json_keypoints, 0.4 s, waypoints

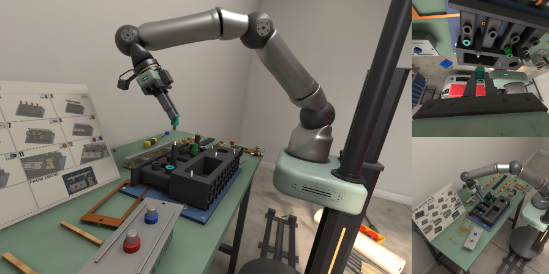R 428 369 217, -59 -13 -80, 27 -96 -5, 17. Base. Camera 136 852 311, 35 -90 -26, -91 -39 12
{"arm": {"points": [498.5, 384.3, 312.9, 422.9, 386.9, 217.9, 432.8, 351.6, 216.2]}, "base": [0.0, 0.0, 0.000]}

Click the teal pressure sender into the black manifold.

{"arm": {"points": [481.3, 427.2, 234.2, 407.0, 420.0, 139.7, 412.1, 400.6, 139.4]}, "base": [0.0, -0.1, 0.000]}
